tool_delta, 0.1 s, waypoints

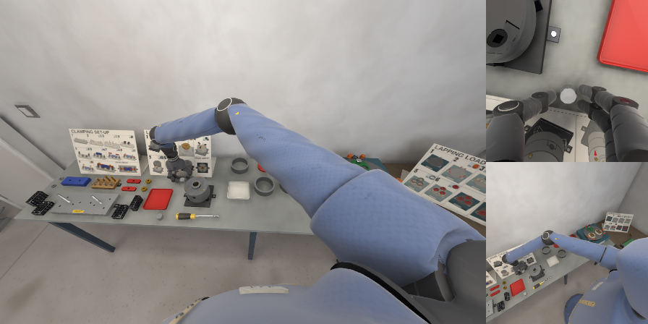R -389 823 641, 0 100 0, -99 0 -10, 38, tips 0 -31 176, 15 29 178, -15 30 178. Base. Head -12 46. Camera 856, 0 72 69, 100 0 0

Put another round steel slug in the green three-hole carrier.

R500500505500499499501t500501500i500501500m500500500 B500500500 E501500
